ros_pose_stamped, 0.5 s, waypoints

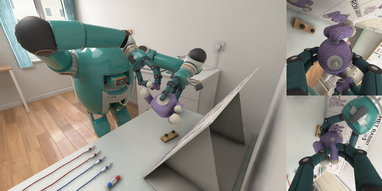R 486 -15 211, 74 5 -67, 62 32 72, 13, tips 0 -16 145, 12 12 146, -12 16 146. L 542 -13 149, 4 -81 -59, 35 -54 77, 75, tips 0 47 145, 12 -44 147, -12 -45 146. Base. Camera 855 -341 380, -74 54 -40, 61 79 -5
right_pose: {position: {x: 0.4858, y: -0.0152, z: 0.2107}, orientation: {x: 0.524, y: 0.747, z: 0.257, w: 0.318}}
right_gripper: {position: 0.0130}
right_thumb: {thumb_x: 0.0000, thumb_y: -0.0159, thumb_z: 0.1449}
right_index: {index_x: 0.0115, index_y: 0.0122, index_z: 0.1465}
right_middle: {middle_x: -0.0115, middle_y: 0.0161, middle_z: 0.1465}
left_pose: {position: {x: 0.5419, y: -0.0128, z: 0.1494}, orientation: {x: 0.875, y: 0.165, z: -0.063, w: 0.450}}
left_gripper: {position: 0.0751}
left_thumb: {thumb_x: 0.0000, thumb_y: 0.0475, thumb_z: 0.1454}
left_index: {index_x: 0.0115, index_y: -0.0440, index_z: 0.1465}
left_middle: {middle_x: -0.0115, middle_y: -0.0455, middle_z: 0.1462}
base: {forward: 0.0000, left: 0.0000, turn_left: 0.000}

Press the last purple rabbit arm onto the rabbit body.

right_pose: {position: {x: 0.4878, y: 0.0000, z: 0.1979}, orientation: {x: 0.525, y: 0.748, z: 0.256, w: 0.314}}
right_gripper: {position: 0.0000}
right_thumb: {thumb_x: 0.0000, thumb_y: 0.0072, thumb_z: 0.1332}
right_index: {index_x: 0.0115, index_y: -0.0057, index_z: 0.1387}
right_middle: {middle_x: -0.0115, middle_y: -0.0029, middle_z: 0.1383}
left_pose: {position: {x: 0.5419, y: -0.0126, z: 0.1496}, orientation: {x: 0.875, y: 0.165, z: -0.063, w: 0.450}}
left_gripper: {position: 0.0607}
left_thumb: {thumb_x: 0.0000, thumb_y: 0.0197, thumb_z: 0.1415}
left_index: {index_x: 0.0115, index_y: -0.0215, index_z: 0.1435}
left_middle: {middle_x: -0.0115, middle_y: -0.0232, middle_z: 0.1435}
